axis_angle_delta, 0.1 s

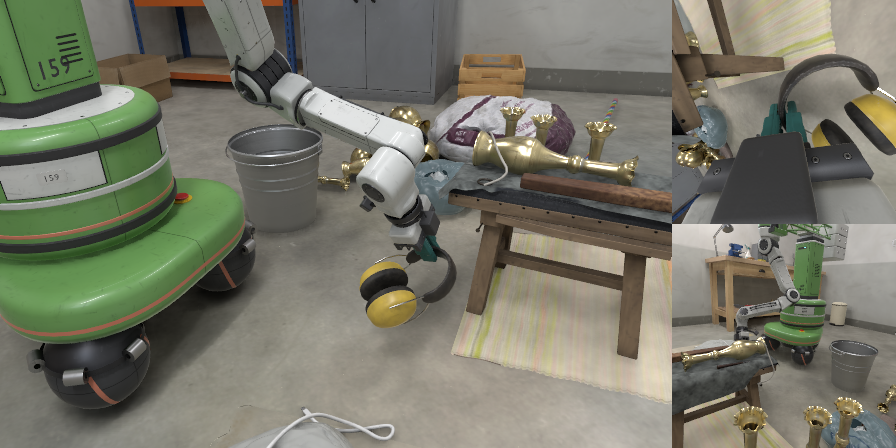R 636 182 209, 27 45 -85, -5 -88 -48, 12. Camera 826 -674 739, -37 80 -47, 92 39 -4

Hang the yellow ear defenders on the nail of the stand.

position: 0.6 0.7 0.6; rotation: 0.53 -0.64 0.56 9.0; gripper: 0.0
